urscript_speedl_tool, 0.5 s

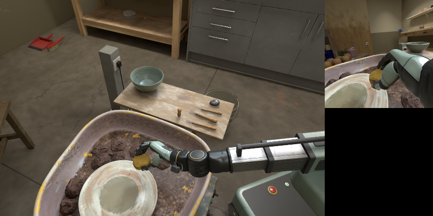R -80 732 454, -73 67 -10, -41 -32 85, 45, tips 16 16 125, 21 76 125, 4 77 126, -13 72 122. Camera 794, 0 70 71, 100 0 0

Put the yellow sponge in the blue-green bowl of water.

speedl(in_tool([0.035, -0.120, 0.049, 0.00, 0.00, 0.00]), a=5)
rq_move(175)
set_thumb([0.000, 0.000, 0.000])
set_index([0.000, 0.000, 0.000])
set_middle([0.000, 0.000, 0.000])
set_ring([0.000, 0.000, 0.000])
